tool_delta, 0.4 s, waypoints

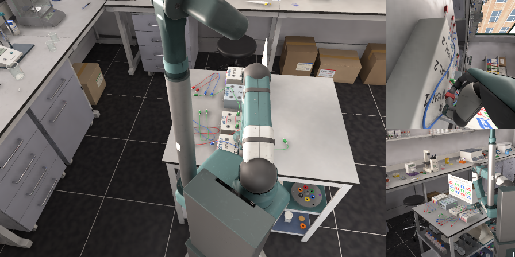R 223 1102 859, 57 65 50, -62 -6 78, 2, tips 16 34 106, 18 57 108, 7 46 62. Base. Camera 1173, -4 76 65, 100 5 0

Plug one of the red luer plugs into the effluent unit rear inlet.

R508497506500500500498t503517490i504483488m500500500 B500500500
